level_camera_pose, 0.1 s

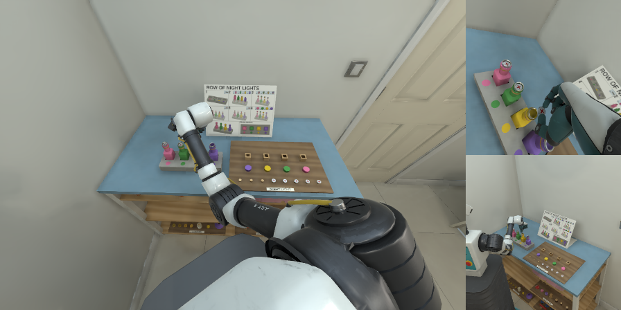R -171 512 539, 1 100 -1, -48 1 88, 6, tips 18 32 106, 18 61 108, 7 44 64, -10 42 57, -22 41 52. Base. Head -32 49. Camera 680, 0 76 65, 100 0 0
R457628385501600499452501588006t500500500i500500500m500500500r500500500l500500500 B500500500 E500500

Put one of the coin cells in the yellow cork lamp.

R457631386500600499453500588000t500503498i501496498m500500501
